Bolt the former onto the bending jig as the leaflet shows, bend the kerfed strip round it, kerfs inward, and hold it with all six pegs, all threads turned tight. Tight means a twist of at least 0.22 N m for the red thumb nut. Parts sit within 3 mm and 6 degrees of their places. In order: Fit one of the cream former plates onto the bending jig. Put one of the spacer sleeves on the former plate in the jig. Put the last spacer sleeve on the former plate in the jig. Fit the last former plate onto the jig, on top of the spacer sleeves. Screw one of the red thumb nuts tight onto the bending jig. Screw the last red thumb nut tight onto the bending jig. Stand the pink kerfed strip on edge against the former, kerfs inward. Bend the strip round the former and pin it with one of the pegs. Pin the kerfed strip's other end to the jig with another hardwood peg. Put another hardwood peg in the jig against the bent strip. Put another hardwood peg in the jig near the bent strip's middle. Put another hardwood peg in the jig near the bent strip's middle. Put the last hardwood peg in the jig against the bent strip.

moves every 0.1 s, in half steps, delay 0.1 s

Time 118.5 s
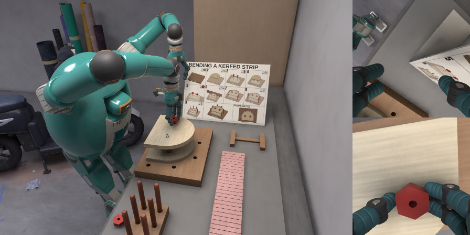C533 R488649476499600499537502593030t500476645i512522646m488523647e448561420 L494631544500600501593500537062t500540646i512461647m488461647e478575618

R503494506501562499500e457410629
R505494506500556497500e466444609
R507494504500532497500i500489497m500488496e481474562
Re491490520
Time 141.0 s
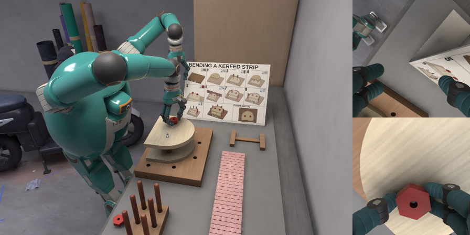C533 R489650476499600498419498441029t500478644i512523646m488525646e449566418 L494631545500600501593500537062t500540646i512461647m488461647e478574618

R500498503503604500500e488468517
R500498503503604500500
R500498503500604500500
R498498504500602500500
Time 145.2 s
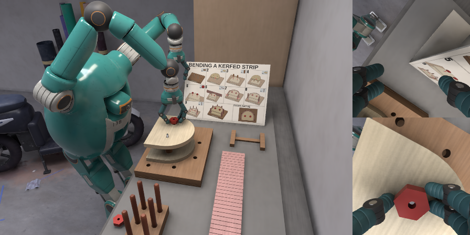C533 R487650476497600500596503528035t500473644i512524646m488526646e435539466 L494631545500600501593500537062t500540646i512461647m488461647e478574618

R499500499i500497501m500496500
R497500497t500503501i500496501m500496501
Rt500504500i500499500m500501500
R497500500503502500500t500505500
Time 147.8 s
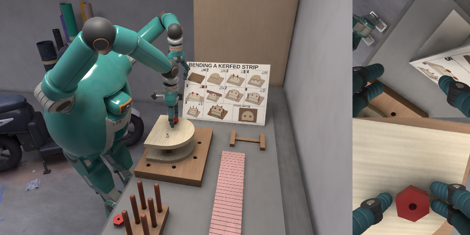C533 R487650476498600501505499600043t500469646i512529647m488530647e442546435 L494631545500600501593500537062t500540646i512461647m488461647e478574618

Rt500498500
Rt500504500i500495500m500496500
Rt500510500i500494500m500489500
Ri500494500m500495500
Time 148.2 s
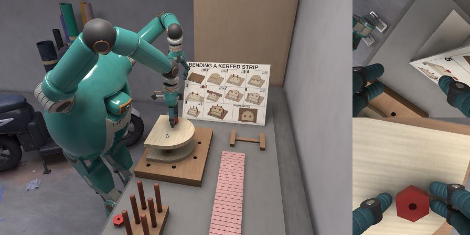C533 R487650476497600501503499600040t500470645i512527647m488528647e442547434 L494631545500600501593500537062t500540646i512461647m488461647e478575618

R500502503501504501500t500505500i500494500m500500499
R500504503501510501500t500504499i500497499m500495499
R499504501501520501500t500512496i500491497m500488497
R499504501501532501500t500519492i500486495m500483495
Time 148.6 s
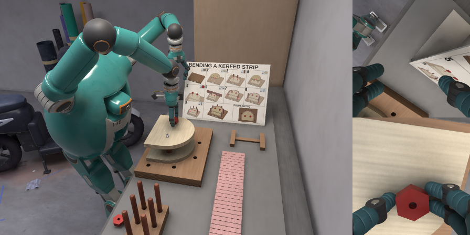C533 R487650476497600501508499600032t500475646i512523647m488526647e442547435 L494631545500600501593500537062t500540646i512461647m488461647e478575618

R499502501501538501500t500521492i500485495m500483495
R497502503501540501500i500485495
R500502503500530500500m500483495
R501502501499520501500
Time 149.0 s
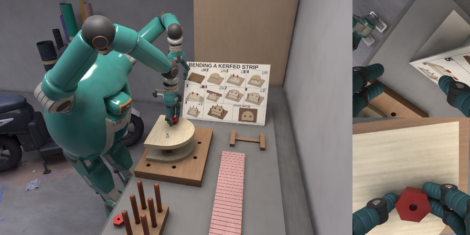C533 R486650476497600502533499594028t500477645i512520646m488524646e441545437 L494631545500600501593500537062t500540646i512461647m488461647e478575618

R503500500500516500500i500489496
R503500500500514500500
R503500497500516500500t500518494i500491497
R504500499501516501500
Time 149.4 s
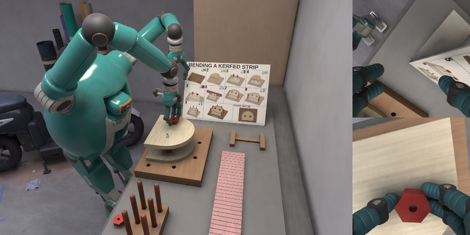C533 R486650476497600501542500591027t500477645i512519646m488524646e440544440 L494631545500600501593500537062t500540646i512461647m488461647e478575618

R504500499501516501500t500516494m500483495
R504500499500516500500i500492497
R501500499500496500500
Ri500493498
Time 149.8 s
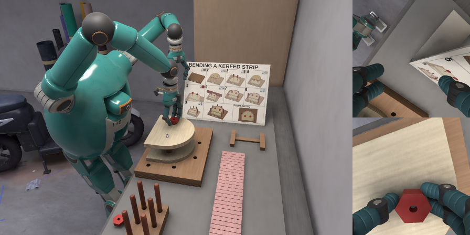C533 R486650476497600502549500587027t500478645i512518645m488525647e440544441 L494631545500600501593500537062t500540646i512461647m488461647e478575618

hold
hold
hold
R501500499500510500500
R501500499500520500500t500515495i500493498m500484496
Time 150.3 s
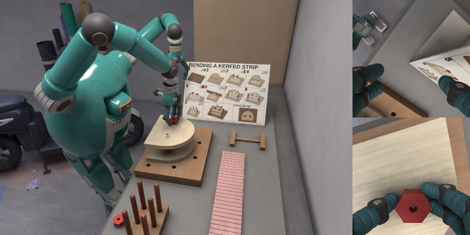C533 R486650476497600502546500589027t500478645i512519646m488525647e440544440 L494631545500600501593500537062t500540646i512461647m488461647e478575618

R501500499500522500500m500484495
R501500499499518501500t500514495i500494498
Ri500495498
R503500497500506500500
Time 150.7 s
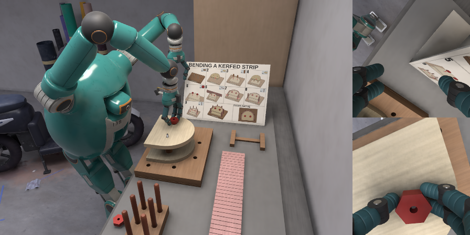C533 R486650476497600502556500583026t500478645i512518646m488525647e440543442 L494631545500600501593500537062t500540646i512461647m488461647e478575618

hold
hold
R500500500500500500500
hold
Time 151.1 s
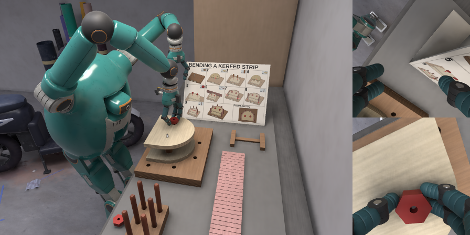C533 R486650476497600502557500582027t500478645i512518646m488525647e440543442 L494631545500600501593500537062t500540646i512461647m488461647e478575618

hold
hold
R501500499500504500500t500508497i500498499m500490497
R503500497t500501500i500499500m500498500
Rt500499500i500501500m500501500
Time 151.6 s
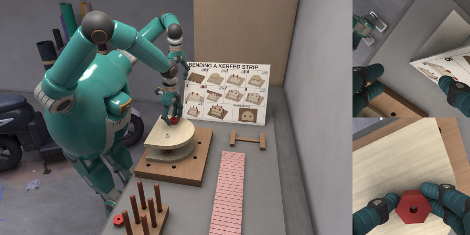C533 R486650476497600502557500582027t500478645i512518646m488525647e440543442 L494631545500600501593500537062t500540646i512461647m488461647e478575618

Rt500498500i500502500m500502500
Rt500497500i500504500m500503500
Rt500494500i500509500m500506500
Rt500491500i500512500
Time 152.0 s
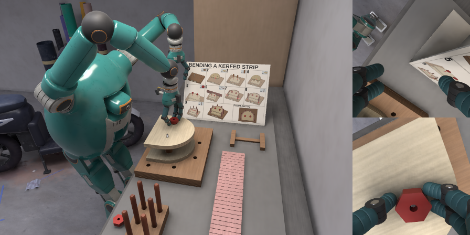C533 R486650476497600502558500582034t500474645i512522646m488529647e440543442 L494631545500600501593500537062t500540646i512461647m488461647e478575618

Rt500491500m500503499
Rt500492500i500505500
R500498500t500496501
R499478501499500501500t500500501
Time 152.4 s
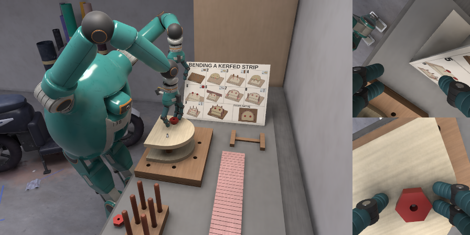C533 R486650476497600502558500581050t500464645i512532646m488532646e440543442 L494631545500600501593500537062t500540646i512461647m488461647e478575618

R496456501499498501500t500502500
R490452490t500503500m500500501
R487462471500498500500
R475480441500496500500
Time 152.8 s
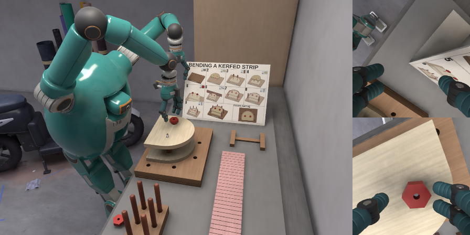C533 R485642474497600501557501582049t500466645i512532646m488533647e436540440 L494631545500600500593500537062t500540646i512461647m488461647e478575618

R463494417500494500500e461492427
R455500405499492501500e458506397
R452500400499492501500e452522380
R453500398499492501500e444534377
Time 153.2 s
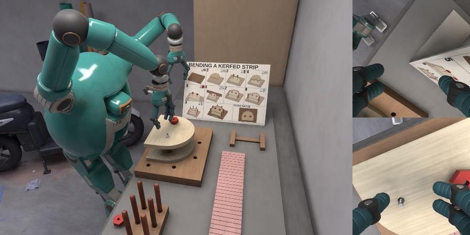C533 R477640456497600501553501585048t500467646i512532646m488532647e427538424 L494631545500600500593500537062t500540646i512461647m488461647e478575618

R453500398499492501500e437546381
R453500398497492500500e430556388
R453500398497494500500e422564397
R453500398499494501500e416562414
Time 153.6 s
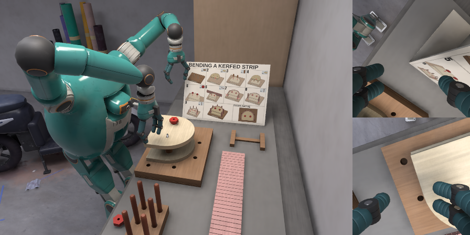C533 R467639434497600500548501588048t500467646i512532646m488532647e413548398 L494631545500600500593500537062t500540646i512461647m488461647e478575618

R453500398499492501500e413564428
R455498400497492500500
R453500398497494500500
R453500398497494500500e415554468
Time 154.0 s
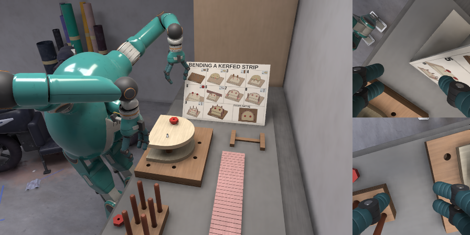C533 R457639411497600500543501590048t500467646i512532646m488532647e394562381 L494631545500600500593500537062t500540646i512461647m488461647e478574618

R455504400499492501500
R456516401499492501500
R459532407497492500500
R465558423497492500500
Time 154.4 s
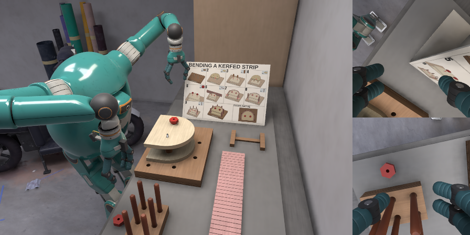C533 R447641389497600499538502592048t500467646i512532646m488532647e376573376 L494631545500600500593500537062t500540646i512461647m488461647e478574618

R473580443497494500500
R485588467499496499500
R493586484499496499500
R499570496
